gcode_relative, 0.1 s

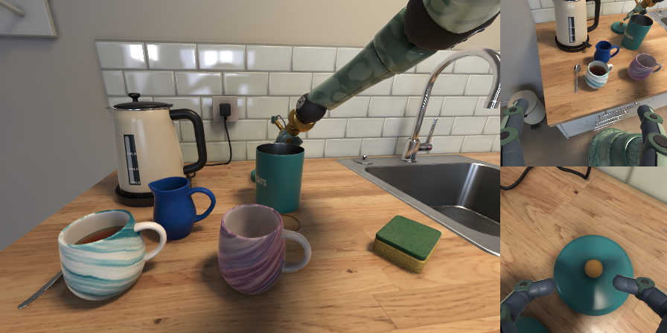R 302 -590 77, 61 -13 -78, -22 -98 0, 40, tips 0 -26 85, 0 25 85. L 325 58 302, 25 -76 -60, -95 -30 -1, 83, tips 0 50 96, 0 -49 97. Camera 77 -82 243, 47 -82 -34, -87 -50 0

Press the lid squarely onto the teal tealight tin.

T1 G91 G1 X4.3 Y-5.0 Z-2.3 A0.0 B0.0 C-0.5 S31.8
T1 M100 (thumb) 0.0 1.3 1.0
T1 M100 (index) 0.0 0.0 1.0
